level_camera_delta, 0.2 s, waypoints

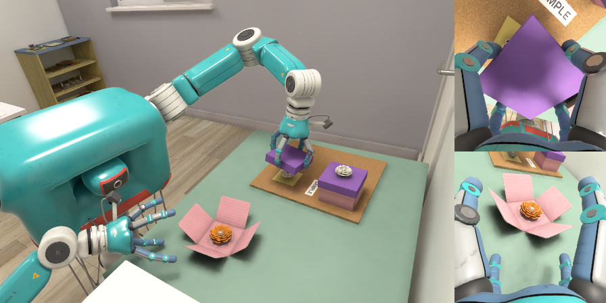R -193 505 501, 87 27 40, 28 39 -87, 126, tips 0 -72 123, 73 0 123, 0 72 123, -73 0 123. L 130 488 731, -15 99 -2, 72 9 -69, 93, tips 0 54 124, 51 0 123, 0 -52 123, -52 0 123. Base. Camera 589, -5 53 85, 100 10 0

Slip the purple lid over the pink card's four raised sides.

R501501501512506499500t500500501m500500501r500500500 L472500459499491507485t500486500i474500497m500527497r526500497 B500500500
